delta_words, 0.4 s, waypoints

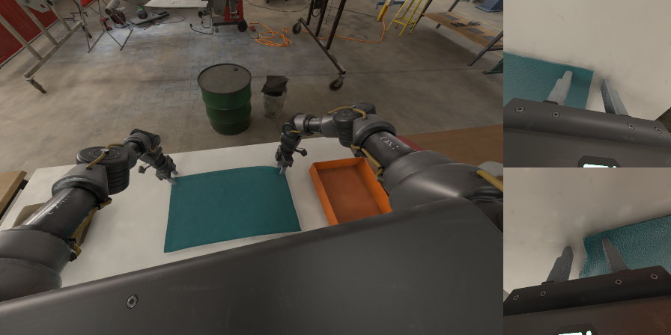R 154 762 475, -9 99 -11, 16 -9 -98, 50. L -398 763 416, 11 99 -3, -14 4 99, 50. Base. Head -12 58. Camera 778, 0 85 53, 100 0 0

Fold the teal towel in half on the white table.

R right 1 down 2 near 6 tipaway 0 close 20 L right 1 down 2 near 6 tipaway 0 close 20 B499500500 E501500
